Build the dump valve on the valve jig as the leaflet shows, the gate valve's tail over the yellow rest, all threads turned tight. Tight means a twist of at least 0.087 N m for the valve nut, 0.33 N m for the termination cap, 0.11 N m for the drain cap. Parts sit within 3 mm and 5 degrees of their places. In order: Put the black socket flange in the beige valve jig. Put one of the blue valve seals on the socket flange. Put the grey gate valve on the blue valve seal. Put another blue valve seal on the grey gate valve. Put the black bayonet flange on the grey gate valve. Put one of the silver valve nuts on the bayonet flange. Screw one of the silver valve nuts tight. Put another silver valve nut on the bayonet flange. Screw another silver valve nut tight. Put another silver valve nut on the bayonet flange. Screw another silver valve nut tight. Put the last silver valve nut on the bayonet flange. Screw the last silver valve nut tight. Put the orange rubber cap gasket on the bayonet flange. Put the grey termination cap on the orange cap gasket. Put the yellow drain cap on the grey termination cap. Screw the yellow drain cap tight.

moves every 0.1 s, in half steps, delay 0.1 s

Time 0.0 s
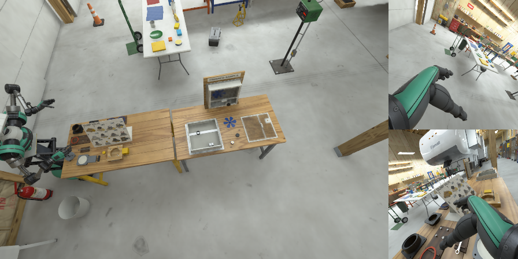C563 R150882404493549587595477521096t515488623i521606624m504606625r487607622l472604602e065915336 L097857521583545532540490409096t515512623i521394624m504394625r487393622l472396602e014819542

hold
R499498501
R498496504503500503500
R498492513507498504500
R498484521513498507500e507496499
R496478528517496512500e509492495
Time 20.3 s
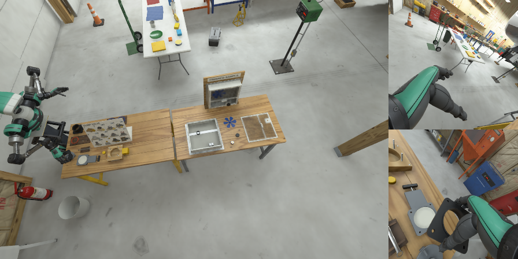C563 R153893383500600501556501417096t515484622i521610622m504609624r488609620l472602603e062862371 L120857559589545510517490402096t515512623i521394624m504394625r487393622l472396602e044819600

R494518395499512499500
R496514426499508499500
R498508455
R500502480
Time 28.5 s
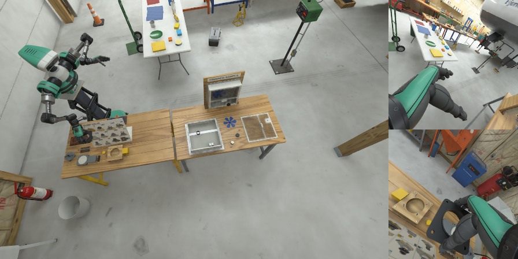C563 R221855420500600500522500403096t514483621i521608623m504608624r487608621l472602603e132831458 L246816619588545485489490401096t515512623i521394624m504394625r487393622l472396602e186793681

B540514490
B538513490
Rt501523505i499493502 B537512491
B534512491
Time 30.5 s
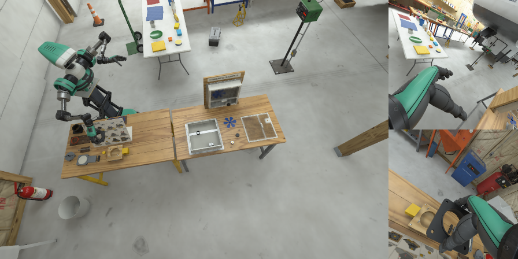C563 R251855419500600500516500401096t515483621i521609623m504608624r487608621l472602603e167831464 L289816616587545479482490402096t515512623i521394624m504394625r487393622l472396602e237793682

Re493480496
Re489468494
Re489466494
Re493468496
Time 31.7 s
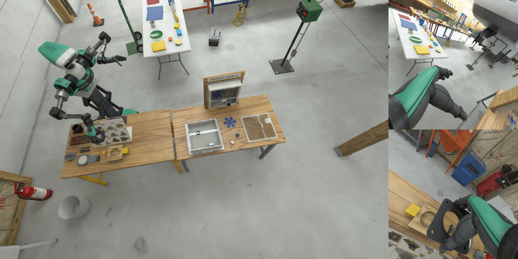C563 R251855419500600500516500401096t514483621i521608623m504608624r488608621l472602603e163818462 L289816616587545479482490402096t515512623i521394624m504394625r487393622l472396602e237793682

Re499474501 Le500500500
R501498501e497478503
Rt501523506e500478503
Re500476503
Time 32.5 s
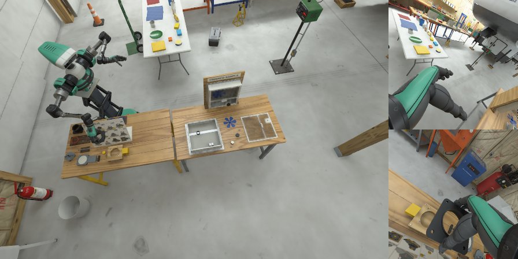C563 R251855419500600500516500401096t515483621i521608623m504608624r487607622l472602603e163809463 L289816616587545479482490402096t515512623i521394624m504394625r487393622l472396602e237793682

hold
R500498500t499524506r500495501
R504504490
R512514480
R519536468
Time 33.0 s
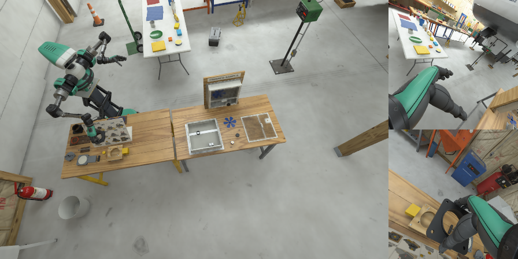C563 R251855419500600500516500401096t515483621i521608623m504608624r487607621l472602603e163809463 L289816616587545479482490402096t515512623i521394624m504394625r487393622l472396602e237793683

R525558460
R524588458500498500500
R521610461
R515624472
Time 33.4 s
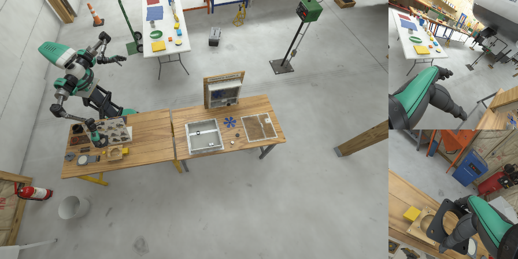C563 R256867411500600501516501401096t515483621i521608623m504608624r487607621l472602603e171810464 L289816616587545479482490402096t515512623i521394624m504394625r487393622l472396602e237793683

R510626482
R506616489e538540514
R502600493e538534514
R502570496t498524505
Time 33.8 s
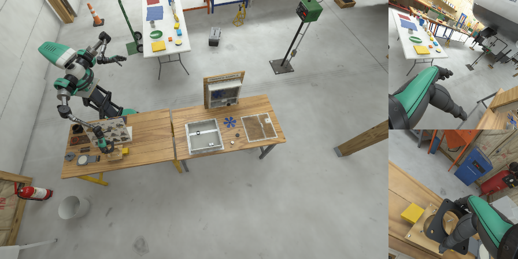C563 R259893406499600501517502401096t515483621i521608623m504608624r487607621l472602603e181819466 L289816616587545479482490402096t515512623i521394624m504394625r487393622l472396602e237793683

R501546499
R500520500
hold
hold
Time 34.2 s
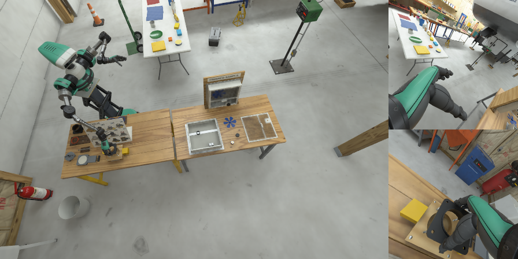C563 R259904406500600501517501401096t514483621i521608623m504608624r487607621l472602603e185823468 L289816616587545479482490402096t515512623i521394624m504394625r487393622l472396602e237793683

hold
hold
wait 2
R499498499
hold
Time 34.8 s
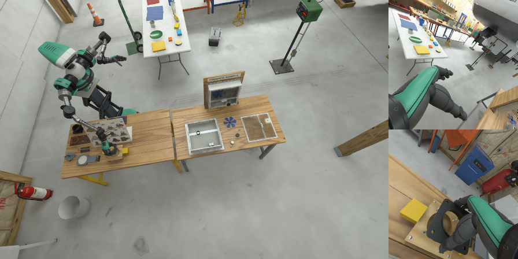C563 R259904406500600501517501401096t514483621i521608623m504608624r487607621l472602603e185823468 L289816616587545479482490402096t515512623i521394624m504394625r487393622l472396602e237793683

hold
R500498500
hold
R500500500499500499500
R500504500500500494500
R500512500500502492500
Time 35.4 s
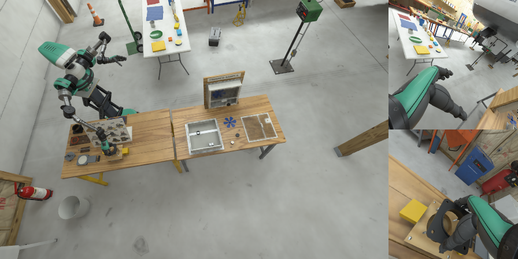C563 R259904406501600500517500401096t514483621i521608623m504608624r487607621l472602603e185823468 L289816616587545479482490402096t515512623i521394624m504394625r487393622l472396602e237793683

R500520500500502492500t500525506i500495502r501495501
R500526500500502492500
R500526500
R500522500500500497500
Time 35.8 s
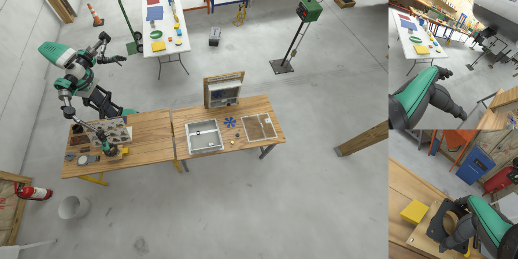C563 R259910405507600501515500401096t515484622i521610622m504609624r488608621l472602603e184826468 L289816616587545479482490402096t515512623i521394624m504394625r487393622l472396602e237793683

R500516500500500497500
R500508500
hold
hold
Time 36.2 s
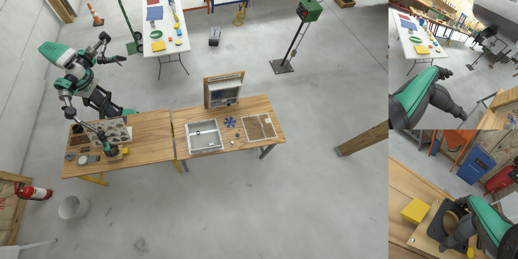C563 R259912405508600501515500401096t515484622i521610622m504609624r488609621l472602603e185827469 L289816616587545479482490402096t515512623i521394624m504394625r487393622l472396602e237793683

hold
Rt498523504i500492502m500493501
R497502500500500503500
R497506500501498504500
R499508501
R500508503501500501500
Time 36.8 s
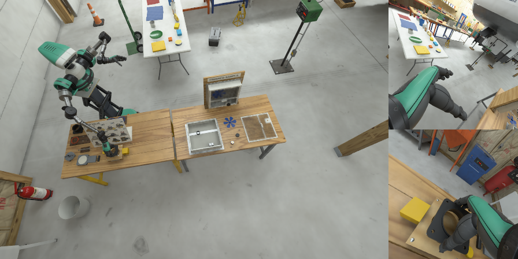C563 R259913405507600501516500401096t514484621i521609623m504609624r488608621l472602603e185828469 L289816616587545479482490402096t515512623i521394624m504394625r487393622l472396602e237793683

R500510503
R500510500
R499510499
R499510501t499521505i500495502m501494501r500495502
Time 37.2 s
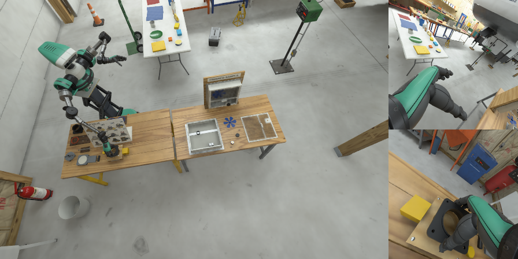C563 R259915406506600502516501401096t515484622i521609623m504609624r488608621l472602603e186829470 L289816616587545479482490402096t515512623i521394624m504394625r487393622l472396602e237793682

R499510501t499519505m501495501
R500510500t499517505
R501510501t499520505r500494502
R500510503t499523505i499493502m500494501r501493502
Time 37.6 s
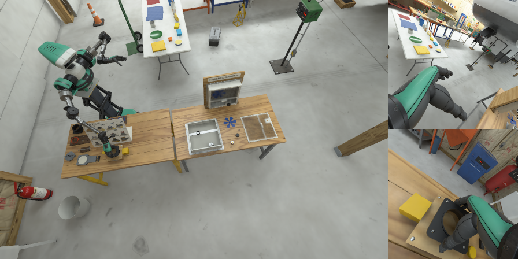C563 R259918405506600502516501401096t515484622i521610623m504609624r488608621l472602603e187831471 L289816616587545479482490402096t515512623i521394624m504394625r487393622l472396602e237793682

R499510501m500493501
R500510500t499523505i500492503
R500510500r500493502
R499510501
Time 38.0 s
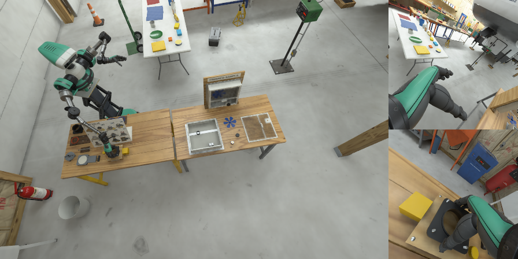C563 R259920405506600502516501401096t515484622i521609623m504609624r488608621l472602603e188833471 L289816616587545479482490402096t515512623i521394624m504394625r487393622l472396602e237793683

R499510501
R499510501
R500510500
R500510500
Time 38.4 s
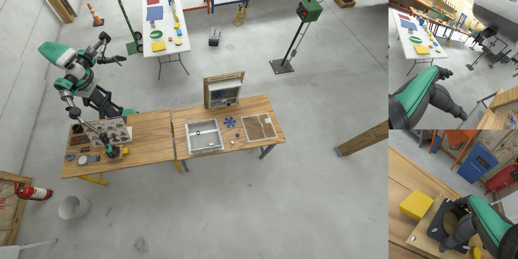C563 R259923406506600502516501401096t515484622i521610623m504609624r487608621l472602603e190835473 L289816616587545479482490402096t515512623i521394624m504394625r487393622l472396602e237793683

R499510501
R499510501
R499510501
R499510501
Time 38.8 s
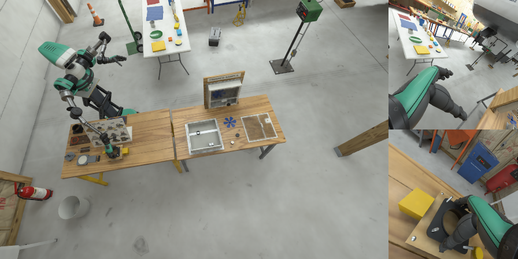C563 R259925406506600502516501401096t515484622i521609623m504609624r487608621l472603603e191837474 L289816616587545479482490402096t515512623i521394624m504394625r487393622l472396602e237793683

R499512501
hold
R500500500
R499498499503500500500
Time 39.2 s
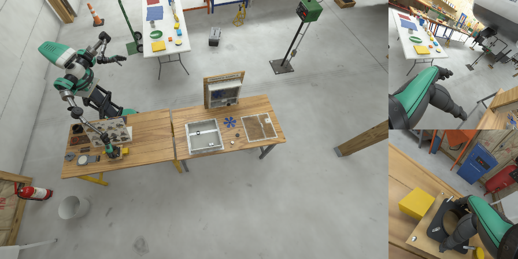C563 R259926406506600500516500401096t515484622i521609623m504609624r487608621l472603603e191838475 L289816616587545479482490402096t515512623i521394624m504394625r487393622l472396602e237793683

hold
hold
Rt500523505l499499501
R499500501
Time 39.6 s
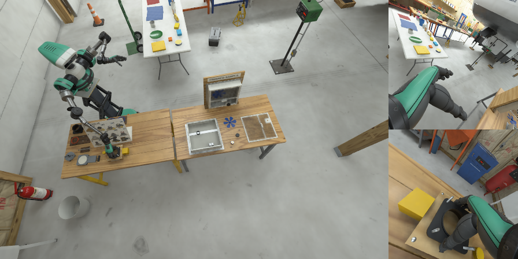C563 R259925405506600501516500401096t515484622i521609623m504609624r487608621l472603603e191837474 L289816616587545479482490402096t515512623i521394624m504394625r487393622l472396602e237793682

Rt500511503i500496501m500496500r500497501
Rt499500500i500501500m500499500r500501500l500501499
Rt499499499m500501499r500501499
R499500501t500499499i500503498m500502499r500502499l500503498
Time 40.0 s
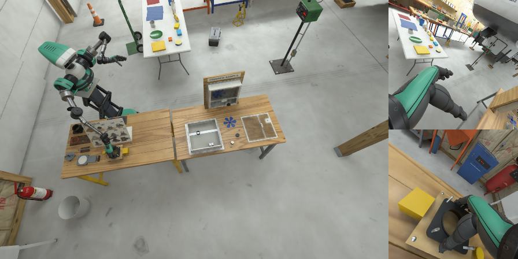C563 R259925405506600501516500401096t515483621i521609623m504609624r487609621l472601604e191837474 L289816616587545479482490402096t515512623i521394624m504394625r487393622l472396602e237793683

Rt500498498m500503498r500503498l500505497
Ri500505497m500503498r500503498
Rt500494496i500511493m500507495r500507495l499512492
Rt500495497i500511492m500505497
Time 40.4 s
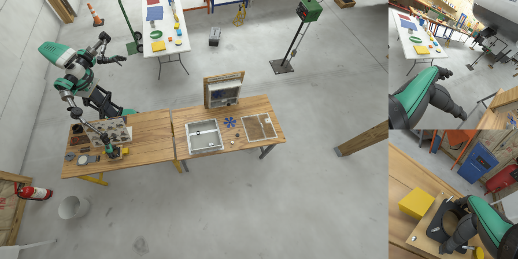C563 R259925406506600502516501401096t515481619i521610622m504612622r487612620l474602603e191837474 L289816616587545479482490402096t515512623i521394624m504394625r487393622l472396602e237793682

Rt500497498i500507494l499509493
Ri500502498
Ri500498500l499503498
Ri500498501
